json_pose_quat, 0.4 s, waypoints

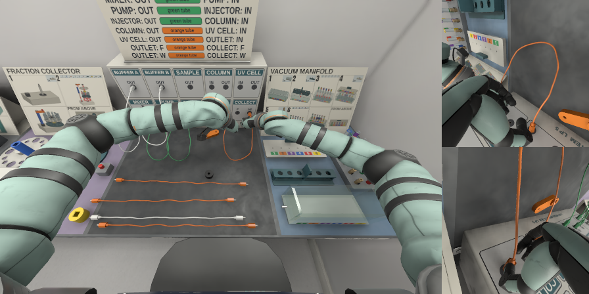R 650 -134 947, 94 -17 -30, 0 87 -49, 10, tips 15 24 91, 14 55 92, 5 37 62. L 548 -13 988, 71 29 -64, 0 91 42, 13, tips 14 -21 91, 14 -58 92, 5 -36 62. Base. Head 0 46. Camera 124 -1 1391, 62 0 -78, 0 -100 0
{"right": {"position": [0.650, -0.134, 0.947], "rotation": [0.555, -0.146, 0.792, -0.209], "gripper": 0.010, "thumb": [0.015, 0.024, 0.091], "index": [0.014, 0.055, 0.092], "middle": [0.005, 0.037, 0.062]}, "left": {"position": [0.548, -0.013, 0.988], "rotation": [0.374, 0.083, 0.903, 0.196], "gripper": 0.013, "thumb": [0.014, -0.021, 0.091], "index": [0.014, -0.058, 0.092], "middle": [0.005, -0.036, 0.062]}, "base": [0.000, 0.000, 0.000], "head": [0.001, 0.802]}

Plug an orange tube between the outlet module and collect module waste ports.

{"right": {"rotation": [0.554, -0.145, 0.793, -0.207], "gripper": 0.005, "thumb": [0.015, 0.028, 0.091], "index": [0.015, 0.050, 0.092]}, "left": {"thumb": [0.015, -0.022, 0.090]}}
